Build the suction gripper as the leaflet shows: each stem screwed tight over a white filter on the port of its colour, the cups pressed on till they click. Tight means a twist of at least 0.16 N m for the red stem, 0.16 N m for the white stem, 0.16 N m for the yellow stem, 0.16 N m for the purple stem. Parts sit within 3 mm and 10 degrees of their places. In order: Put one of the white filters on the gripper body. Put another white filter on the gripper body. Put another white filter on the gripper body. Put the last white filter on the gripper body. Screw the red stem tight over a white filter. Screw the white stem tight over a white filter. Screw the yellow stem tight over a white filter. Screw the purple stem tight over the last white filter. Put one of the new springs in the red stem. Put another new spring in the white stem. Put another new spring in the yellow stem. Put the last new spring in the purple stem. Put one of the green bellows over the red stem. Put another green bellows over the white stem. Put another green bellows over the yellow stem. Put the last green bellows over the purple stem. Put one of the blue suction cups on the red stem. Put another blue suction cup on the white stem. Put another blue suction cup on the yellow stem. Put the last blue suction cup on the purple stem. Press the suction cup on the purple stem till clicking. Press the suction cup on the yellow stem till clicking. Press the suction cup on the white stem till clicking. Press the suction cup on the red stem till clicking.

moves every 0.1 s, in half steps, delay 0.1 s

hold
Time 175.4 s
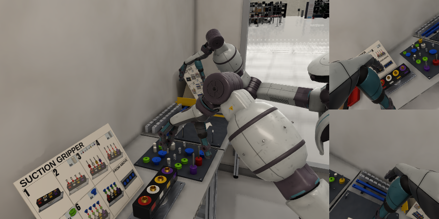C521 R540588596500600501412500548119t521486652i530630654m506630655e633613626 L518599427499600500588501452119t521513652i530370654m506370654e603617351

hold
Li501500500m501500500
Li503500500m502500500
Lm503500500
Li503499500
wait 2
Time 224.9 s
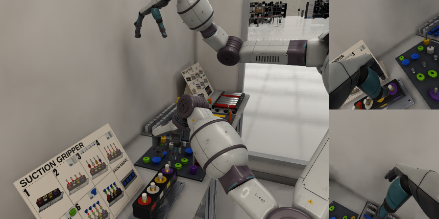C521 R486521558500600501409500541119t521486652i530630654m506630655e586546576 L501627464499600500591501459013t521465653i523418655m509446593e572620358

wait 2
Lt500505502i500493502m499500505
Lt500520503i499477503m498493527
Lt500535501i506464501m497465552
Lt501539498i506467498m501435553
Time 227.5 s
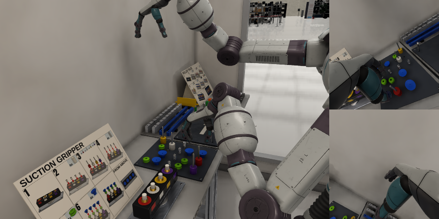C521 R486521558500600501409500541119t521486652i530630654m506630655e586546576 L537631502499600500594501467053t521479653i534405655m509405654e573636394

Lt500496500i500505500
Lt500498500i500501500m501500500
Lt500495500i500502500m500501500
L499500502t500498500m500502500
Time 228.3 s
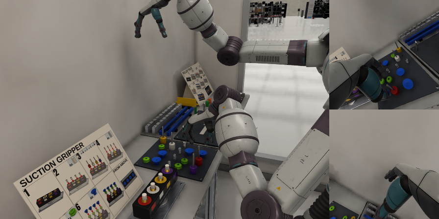C521 R486521558500600501409500541119t521486652i530630654m506630655e586546576 L537633502499600500594501466039t522471653i534412655m509412654e573636393

Lm500499500
hold
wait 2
L501518498
L501540498
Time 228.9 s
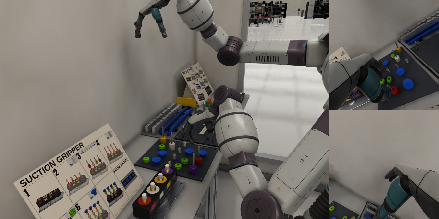C521 R486521558500600501409500541119t521486652i530630654m506630655e586546576 L537633502499600500594501466042t521473653i534411655m509411655e573636393

L501564498e522510473
L500576500e526512470
L500576500e528512474
L500566500e528510478
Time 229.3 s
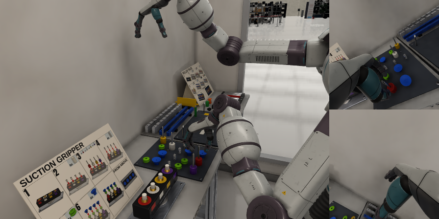C521 R486521558500600501409500541119t521486652i530630654m506630655e586546576 L537645502499600500594500466042t521473653i534411655m509411654e577638389

L500546500
L503532499
L501518498
L500506500
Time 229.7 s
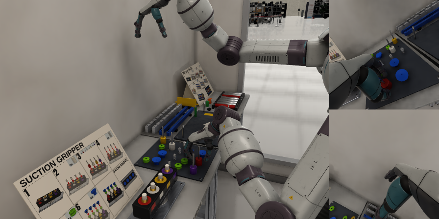C521 R486521558500600501409500541119t521486652i530630654m506630655e586546576 L537656502499600500594500466042t521473653i534411655m509411654e582640385

hold
hold
L500502500t500498500i500501500m500502500
Lt500495500i500505500m500505500
Lm500505500
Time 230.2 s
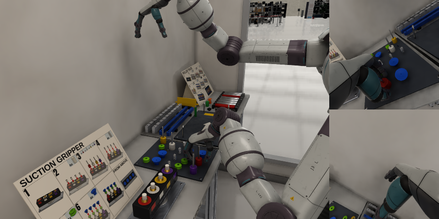C521 R486521558500600501409500541119t521486652i530630654m506630655e586546576 L537657502499600500594501466041t521472653i534411655m509412654e583640385

Lt500495500i500505500m500505500
Lt500496500i500505500m500505500
Lt500496500i500505500m500505500
Lt500496500i500505500m500505500
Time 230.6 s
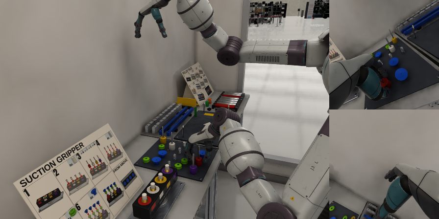C521 R486521558500600501409500541119t521486652i530630654m506630655e586546576 L537657502499600500594501466029t522467653i534417655m509418655e583640385

Lt500499500i500505500m500505500
Lt500495499i500502499m500503499
Lt501484496i499507498m499507497
Lt502473491i498511496m499511494
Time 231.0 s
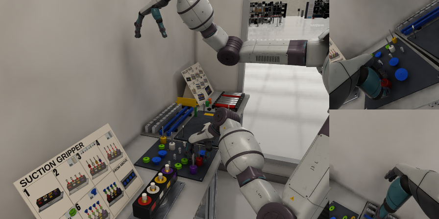C521 R486521558500600501409500541119t521486652i530630654m506630655e586546576 L537657502499600500594501466025t522466654i534421655m509422655e583640385

L500496500t503471490i498512496m499512494
L500478500t502472490i498514495m499514494
L500456500t502473491
L498430499
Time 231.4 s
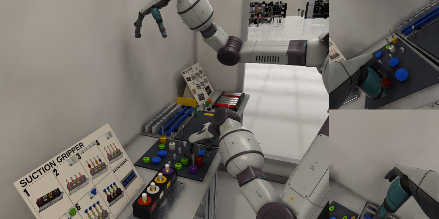C521 R486521558500600501409500541119t521486652i530630654m506630655e586546576 L537655501499600500594501466021t522463653i534421654m508422654e582640385

L495412496498498499500i498514496e461482525
L486402482498494499500e454476522
L473404464500490500500e456472512
L458422444500486500500e468474489
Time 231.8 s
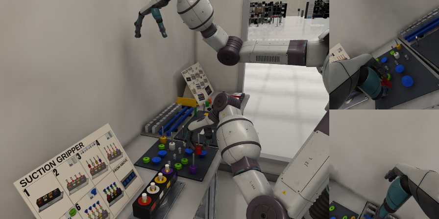C521 R486521558500600501409500541119t521486652i530630654m506630655e586546576 L536638500499600500595501468021t522463653i534421654m508422654e575637390

L448444425498482499500e479474470
L439470415498478499500e492476454
L438488409498476499500e501480443
L436498408498476499500e506482438
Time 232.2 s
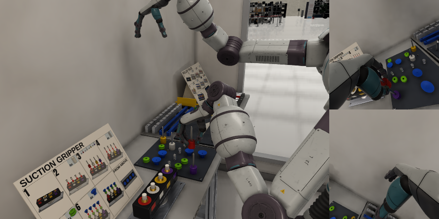C521 R486521558500600501409500540119t521486652i530630654m506630655e586546576 L526625486499600500598501480021t522463653i534421654m508422654e571632384

L436498408500476500500
L436500408500476500500
L436500408499476502500
L435500410497476501500
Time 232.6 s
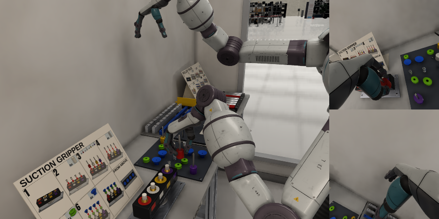C521 R486521558500600501409500541119t521486652i530630654m506630655e586546576 L511625464500600501600500500021t522463653i534421654m508422654e574627368

L437500411497476501500e506478452
L438500409499476502500e506476452
L438500409499478502500
L436500408499478502500
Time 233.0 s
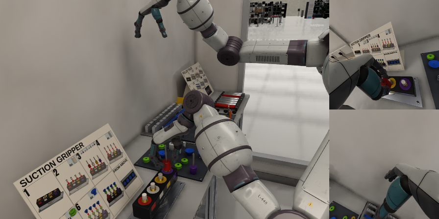C521 R486521558500600501409500541119t521486652i530630654m506630655e586546576 L499625447500600500599500515021t522463653i534421654m508422654e575624361

L437500411499476502500
L442502418500478500500
L450504429497482501500t501473491m500513495
L466514452497488501500
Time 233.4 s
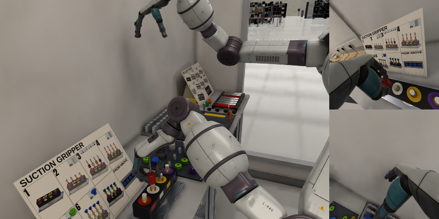C521 R486521557500600501409500540119t521486652i530630654m506630655e586546576 L485625427501600501595499532021t522463653i534421654m508422654e576620354

L483524476499494502500e509498487
L495520493e509500491
L501506498499498502500
hold
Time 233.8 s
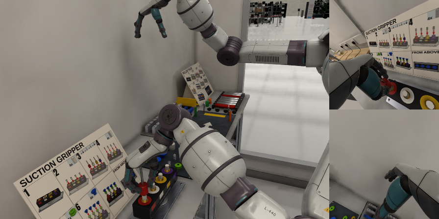C521 R486521558500600501409500541119t521486652i530630654m506630655e586547576 L481629421500600500593500536021t522463653i534421654m508422654e577620352

hold
L499502502
hold
L500502500
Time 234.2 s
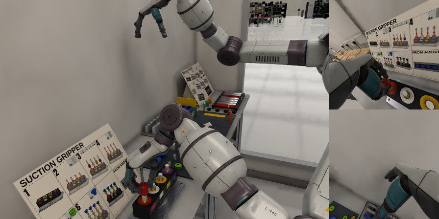C521 R486521558500600501409500541119t521486652i530630654m506630655e586546576 L481629422500600500593500537021t522463653i534421654m508422654e578620352

L502508501
L502512501
L502514501
L500516500
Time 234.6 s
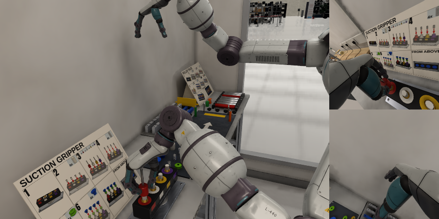C521 R486521558500600501409500541119t521486652i530630654m506630655e586546576 L481631422500600500593500537021t522463653i534421654m508422654e579621352

L500520500
L500522500i497515495
L500520500
L500514500
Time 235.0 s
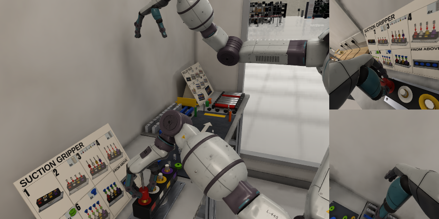C521 R486521558500600501409500541119t521486652i530630654m506630655e586546576 L481635422500600500593500537021t521463653i534421654m508422654e580622352

hold
hold
hold
hold
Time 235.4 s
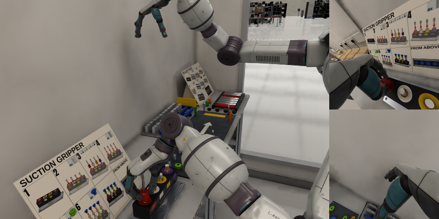C521 R486521557500600501409500540119t521486652i530630654m506630655e586546576 L481636422499600500593501537021t521463653i534422654m508422654e580622352

L500502500500518500500
L500504500500542500500
L501504498501574498500
L501504498503598499500
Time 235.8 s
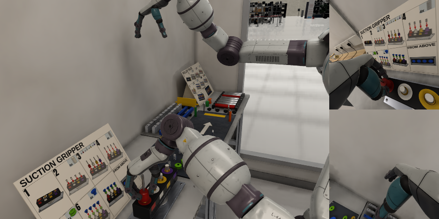C521 R486521558500600501409500540119t521486652i530630654m506630655e586546576 L481636422499600499598501517021t521463653i533422654m508422654e583617344

L501504498503602499500
L501504498504598500500
L500502500504594500500e492422447
L501502498503588499500
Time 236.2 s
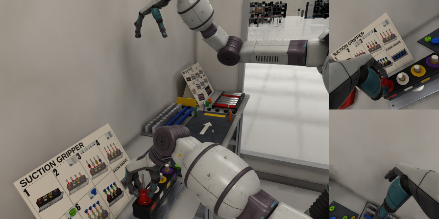C521 R486521557500600501409500541119t521486652i530630654m506630655e586546576 L481636422499600499585500448021t521463653i533422654m508422654e584601329

L499502497504584497500
L498502499504586497500
L500502500503588499500
L500502500503584499500
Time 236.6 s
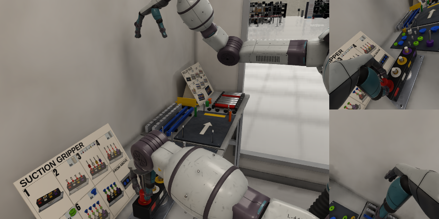C521 R486521558500600501409500541119t521486652i530630654m506630655e586546576 L481636421499600500539500408021t521463653i534422654m508422654e577597331

L500502500501578498500
L500500500501562498500
L500500500499534497500
hold
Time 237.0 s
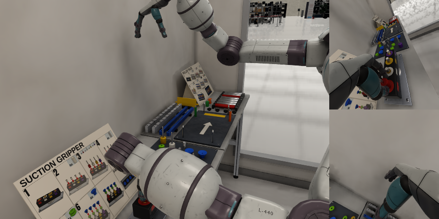C521 R486521558500600501409500541119t521486652i530630654m506630655e586546576 L481636421499600501490501401021t521463653i534422654m508422654e569598340

hold
hold
Lt501483495i499509497m500508497
L500502500500498500500t500497500i500501500m500502500
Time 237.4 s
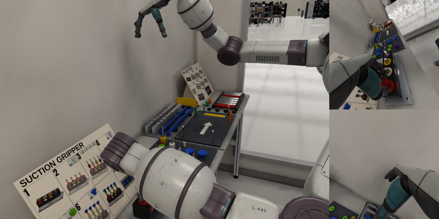C521 R486521558500600501409500541119t521486652i530630654m506630655e586546576 L481636421500600500489500401021t521463653i534422654m508422654e569598340

L501500498500478500500t500501500i500499500m500499500
L503500499500452500500
L503502499500428500500t500500499i500499500m500499500
L503502499500414500500i500499500m500499500e558506455
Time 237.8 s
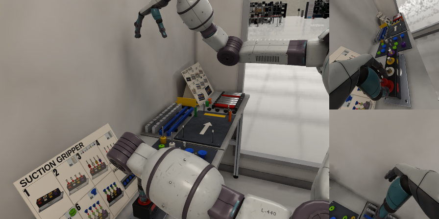C521 R486521558500600501409500540119t521486652i530630654m506630655e586546576 L481636421500600500511500401026t520466653i534420654m508420655e572597336

L502500501500408500500t501502500i500497500m500498500e563554489
L500500500499408502500i499497500m500498499e560588518
L498500499499408502500e548576524
L500500500499406502500i500499500
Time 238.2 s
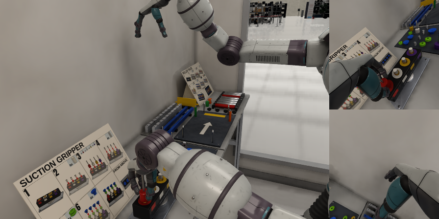C521 R486521558500600501409500541119t521486652i530630654m506630655e586547576 L482636421501600500575499434030t521468653i533417654m508417654e586610335

L499498502496406503500e516554539
L500500500496400503500
L499500502496392503500t500499500m501500500
L498498504496404503500t500496500m501503500
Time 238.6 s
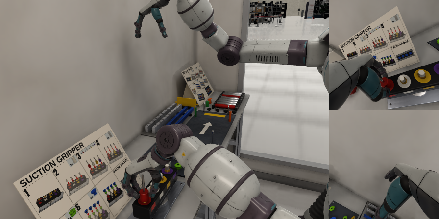C521 R486521557500600501409500541119t521486652i530630654m506630655e586546576 L482636421500600501600500501031t521468653i534417654m508417654e587622346

L500498504496426500500t500495500m501504500
L501498503496454500500m500504500
Lt501499500m499500500
Lt502488497i499506499m499505498
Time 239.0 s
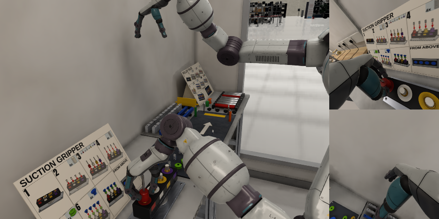C521 R486521558500600501409500541119t521486652i530630654m506630655e586546576 L482636422500600501593500536027t520465653i534417654m509419655e584628357

Lt503478493i499511497m499511495
Lt504473491i498513497m500513495
L498500499500512500500t503481494i499509498m500508497
L496500498500530500500t503479494i498510497m500509497
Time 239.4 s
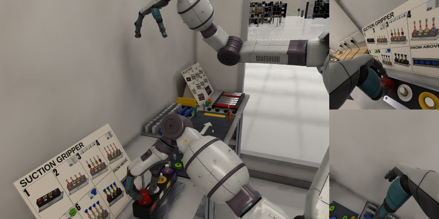C521 R486521557500600501409500540119t521486652i530630654m506630655e586546576 L482636421500600500593500535022t521463653i534419654m509421653e583628357

L496500498500562500500t503476493i499511497m500510497
L496500498502592501500t503473491i498512496m500511496
L498500499503604499500
L498500499504602500500t503472490
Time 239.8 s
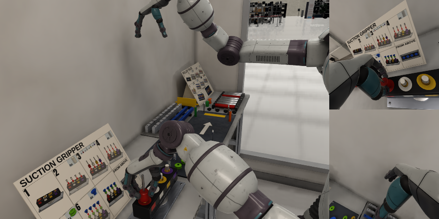C521 R486521557500600501409500540119t521486652i530630654m506630655e586546576 L481636421500600498599500486022t521463653i534419654m509422654e586621346

L500500500504598500500i498513496
L500500500504596500500
L499500502505592498500
L499500502504590497500
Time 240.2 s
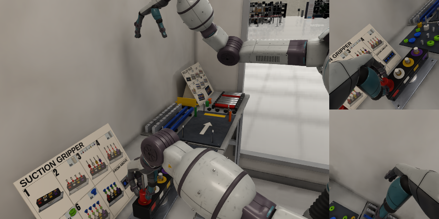C521 R486521558500600501409500541119t521486652i530630654m506630655e586546576 L481636421499600499560500420022t521462653i534419654m509422654e583605333

L502500501503590499500
L502500501503588499500t501485496i499507498m500507498
L502500501501578498500t500499500i500501500m500501500
L504498502499548497500t500501500i500499500m500500499
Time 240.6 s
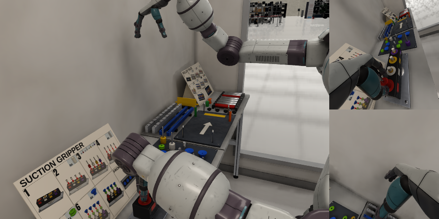C521 R486521558500600501409500541119t521486652i530630654m506630655e586546576 L481636421499600501502501400023t521463653i534418654m509421654e573602340

L504498502499498497500t501501500m500500499
L503500499499450497500i500499500m500499500
L503500499498418499500t501500500i500498500m500499500e557516461
L504498502499404502500m500498500e571564492
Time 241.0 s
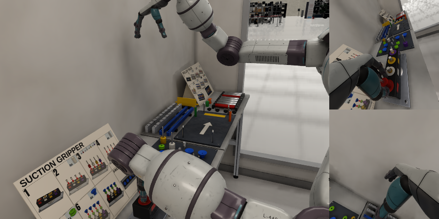C521 R486521557500600501409500540119t521486652i530630654m506630655e586546576 L481636421501600500526500403027t521465653i534417654m509419654e577603337

L502500501499400502500i500499500e570580512
L498502499499400502500i500501500
L496498498498402504500i500502500e537550520
L500498500498402504500t500501500
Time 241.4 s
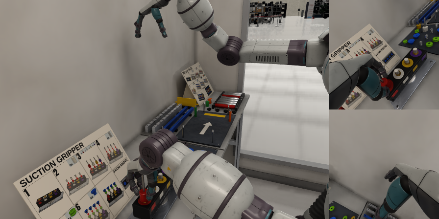C521 R486521558500600501409500541119t521486652i530630654m506630655e586546576 L481636421501600500577499436028t521466653i534417654m509418654e586614339

L501498503499396502500
L497494501496390503500
L497496501496400503500t501497500i500499500m500502500
L498498504496422503500t501495500m500504500
